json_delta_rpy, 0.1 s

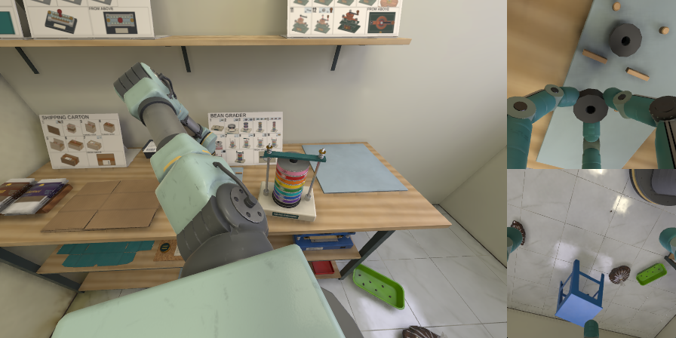R 281 -517 321, 1 0 -100, 42 91 0, 140, tips 0 -79 146, 67 39 146, -68 39 147. L 25 682 66, 0 1 -100, 82 58 0, 27, tips 0 21 146, 19 -11 146, -18 -10 146. Base. Head 74 41. Camera 45 82 646, 21 72 -66, 96 -28 0

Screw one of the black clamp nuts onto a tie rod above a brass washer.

{"left": {"position": {"x": 9.0, "y": -4.7, "z": 16.4}, "rotation": {"roll": 0.0, "pitch": 0.1, "yaw": 3.1}, "grip": 0.08}}
